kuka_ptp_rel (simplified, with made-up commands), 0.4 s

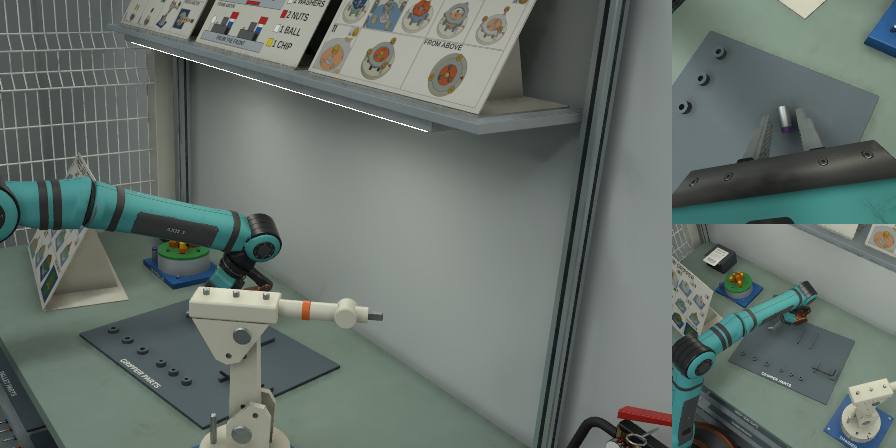R joints 29 19 89 20 106 32, 669 -257 40, -30 54 -78, 88 48 0, 34. Base. Camera -455 -1405 797, 78 54 -33, 58 -81 4

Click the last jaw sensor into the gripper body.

PTP_REL {A1 0.00, A2 0.17, A3 0.31, A4 -0.04, A5 -0.43, A6 -0.16}
